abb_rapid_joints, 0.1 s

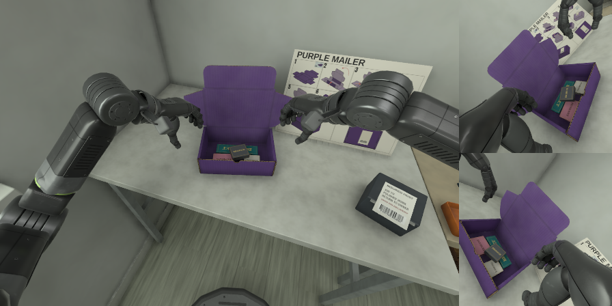R joints 82 52 -69 118 58 -64 40, 511 -139 194, 18 9 -98, 87 45 20, 48, tips 15 15 124, 21 78 125, 4 78 125, -12 78 121, -27 80 110. L joints 51 36 -30 116 52 -85 14, 506 140 175, 15 -8 -98, -82 55 -17, 69, tips 15 -4 125, 21 -88 126, 4 -88 125, -13 -88 122, -27 -86 109. Torso joints 257. Base. Head 3 44. Camera 109 4 544, 67 4 -74, 5 -100 0
T_ROB_R: MoveAbsJ [81.9,52.3,-69.2,117.9,58.1,-64.5,40.4], vmax, fine, tool0;
T_ROB_R: g_MoveTo 48.1;
T_ROB_R: Set_thumb [14.5,14.7,124.5];
T_ROB_R: Set_index [20.9,78.0,125.4];
T_ROB_R: Set_middle [4.1,77.7,125.0];
T_ROB_R: Set_ring [-12.5,78.3,121.2];
T_ROB_R: Set_little [-27.4,79.7,109.5];
T_ROB_L: MoveAbsJ [51.2,35.6,-29.6,116.2,51.9,-84.8,14.4], vmax, fine, tool0;
T_ROB_L: g_MoveTo 69.1;
T_ROB_L: Set_thumb [15.3,-3.9,124.9];
T_ROB_L: Set_index [20.8,-88.0,125.5];
T_ROB_L: Set_middle [4.5,-88.2,125.5];
T_ROB_L: Set_ring [-12.5,-88.0,121.6];
T_ROB_L: Set_little [-26.8,-86.3,109.3];
Set_torso [257.1];
Set_base [0.0,0.0,0.0];
Set_head [3.0,44.0];

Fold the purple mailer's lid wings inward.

T_ROB_R: MoveAbsJ [84.6,49.9,-67.4,119.0,52.3,-70.1,48.7], vmax, fine, tool0;
T_ROB_R: g_MoveTo 31.5;
T_ROB_R: Set_thumb [14.6,24.0,124.5];
T_ROB_R: Set_index [20.9,70.9,125.3];
T_ROB_R: Set_middle [4.1,70.0,125.1];
T_ROB_R: Set_ring [-12.5,70.7,121.2];
T_ROB_R: Set_little [-27.3,73.9,109.6];
T_ROB_L: MoveAbsJ [52.1,35.9,-30.0,112.8,57.7,-82.6,4.9], vmax, fine, tool0;
T_ROB_L: g_MoveTo 51.7;
T_ROB_L: Set_thumb [15.3,-12.7,124.9];
T_ROB_L: Set_index [20.8,-77.3,125.5];
T_ROB_L: Set_middle [4.5,-76.5,125.5];
T_ROB_L: Set_ring [-12.5,-76.2,121.6];
T_ROB_L: Set_little [-27.9,-75.8,109.1];
Set_base [0.1,0.1,0.0];
